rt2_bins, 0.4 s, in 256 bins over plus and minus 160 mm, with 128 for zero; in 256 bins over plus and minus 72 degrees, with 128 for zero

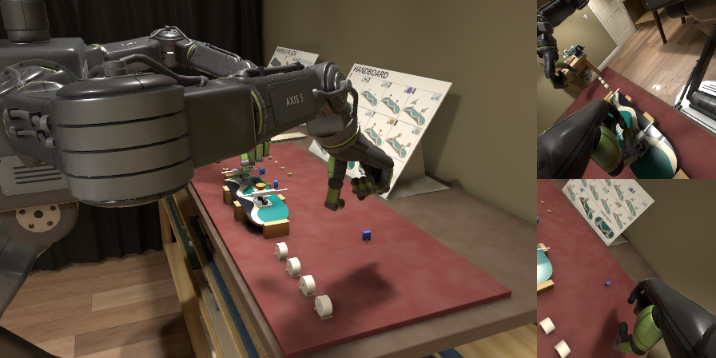R 472 -295 131, 0 0 -100, 94 35 0, 22, tips 17 21 107, 17 72 108, 7 43 74, -10 40 66, -22 39 60. L 404 60 79, 0 1 -100, 26 97 1, 7, tips 19 -32 106, 18 -62 108, 6 -45 63, -10 -42 56, -22 -41 51. Base. Camera 137 -851 425, 31 88 -36, 94 -34 -1

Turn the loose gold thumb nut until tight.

0 128 127 128 128 128 128 197 128 128 128 128 128 128 128 128 128 128 128 128 128 128 128 127 127 128 127 128 54 255 128 128 128 128 128 128 128 128 128 128 128 128 128 128 128 128 128 128
